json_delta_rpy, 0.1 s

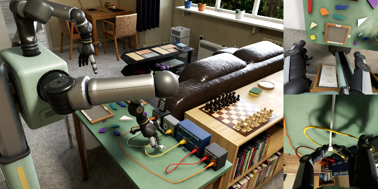R 469 -306 56, 34 -33 -88, 73 69 2, 9, tips 0 -15 144, 23 83 144, 0 12 146, -23 81 144. L 414 255 299, 0 0 -100, 0 -100 0, 126, tips 0 76 145, 23 -74 147, 0 -74 147, -23 -74 147. Base. Camera -177 -974 857, 55 68 -49, 78 -63 0

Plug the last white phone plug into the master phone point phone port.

{"right": {"position": {"x": 3.1, "y": 6.0, "z": 11.0}, "rotation": {"roll": -0.2, "pitch": 0.1, "yaw": 2.4}, "grip": 0.00, "index": {"index_x": 0.0, "index_y": 1.4, "index_z": -1.0}}}
